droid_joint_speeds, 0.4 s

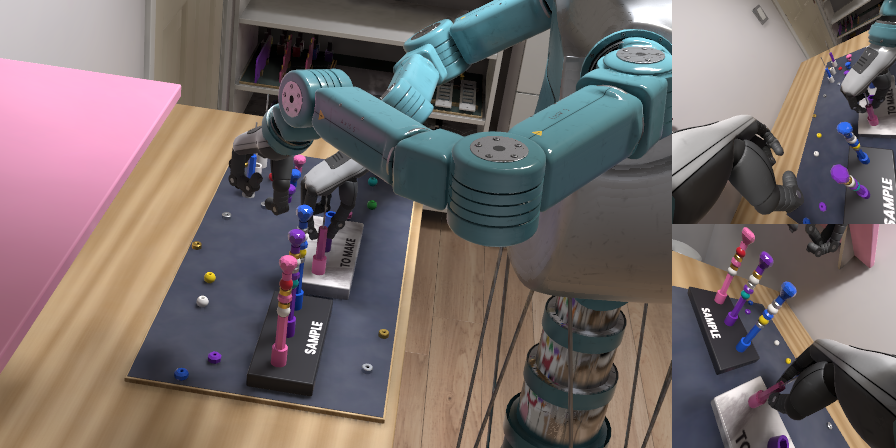R joints 56 18 -83 109 18 -76 62, 421 31 101, 4 1 -100, 89 45 4, 3, tips 16 34 124, 16 59 125, 6 45 63. L joints 88 63 -87 111 79 -51 11, 492 226 236, 0 0 -100, -77 64 0, 16, tips 17 -25 106, 17 -69 107, 6 -44 74. Torso joints 346. Base. Camera 305 1497 939, 6 -87 -49, -99 -12 10

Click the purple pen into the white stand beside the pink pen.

[0.22, 0.00, 0.14, 0.24, 0.27, -0.29, -0.01, 0.83, -0.003, -0.019, 0.001, -0.002, 0.022, 0.000, 0.000, -0.003, 0.019, 0.00, 0.00, 0.00, 0.00, 0.00, 0.00, 0.00, 0.83, 0.000, 0.000, 0.000, 0.000, 0.000, 0.000, 0.000, 0.000, 0.000, 0.000, 0.000, 0.000, 0.000]
